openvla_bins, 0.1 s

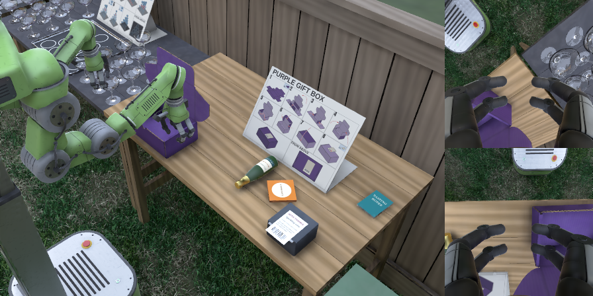R -161 -47 1670, 0 72 69, -69 -50 53, 40, tips 19 -28 133, 18 28 133, -18 27 132, -18 -28 133. L -483 -266 1886, 10 65 75, -6 -75 66, 36, tips 18 26 131, 18 -26 131, -18 -26 131, -18 26 131. Base. Camera 2033, 0 -72 -69

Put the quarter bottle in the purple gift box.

128 128 128 128 128 128 200 128 117 131 128 140 130 128 140 130 128 116 130 128 128 128 128 128 128 73 128 128 128 128 128 128 128 128 128 128 128 128 128 128 128
